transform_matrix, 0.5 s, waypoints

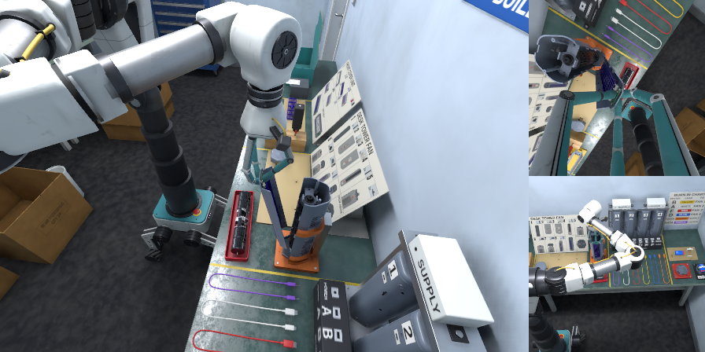R 465 -371 345, 0 0 -100, -100 0 0, 0, tips 0 -7 194, 4 3 199, -2 4 198. Base. Camera 500 -735 754, -5 67 -74, 99 12 4
matrix: -0.004 -1.000 -0.001 0.465 -1.000 0.004 0.004 -0.371 -0.004 0.001 -1.000 0.345; gripper: 0.000; thumb: 0.000 -0.007 0.194; index: 0.004 0.003 0.199; middle: -0.002 0.004 0.198
base: 0.000 0.000 0.000

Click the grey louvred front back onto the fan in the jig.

matrix: 0.010 -1.000 -0.007 0.467 -1.000 -0.010 0.002 -0.377 -0.003 0.007 -1.000 0.343; gripper: 0.082; thumb: 0.000 0.030 0.175; index: -0.049 -0.028 0.157; middle: 0.048 -0.028 0.157
